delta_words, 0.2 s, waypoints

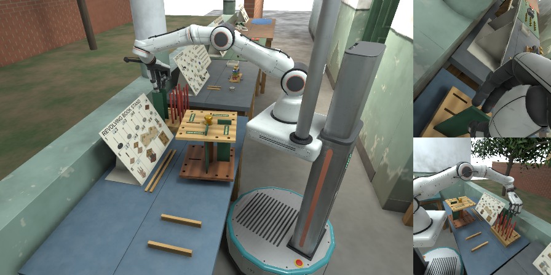R -285 574 1396, 7 100 -2, 25 0 97, 24, tips 21 44 177, 33 89 178, 9 89 178, -14 57 94, -30 55 85. Base. Camera 816, -1 55 84, 100 1 0

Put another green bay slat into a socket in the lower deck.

R right 1 down 1 away 3 close 9t500506500i500494500m500494500r500500500l501500499 B500500500
